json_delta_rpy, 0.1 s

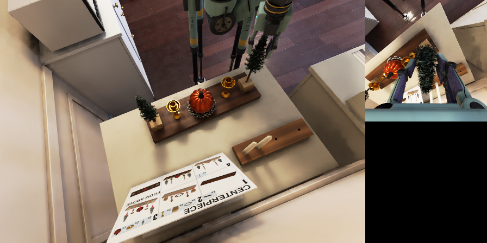R 431 149 266, 0 0 -100, 8 100 0, 49. Base. Camera 906 7 754, -34 -16 -93, -15 98 -12

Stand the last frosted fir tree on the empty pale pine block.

{"arm": {"position": {"x": 0.0, "y": -0.1, "z": -2.1}, "grip": 0.25}}
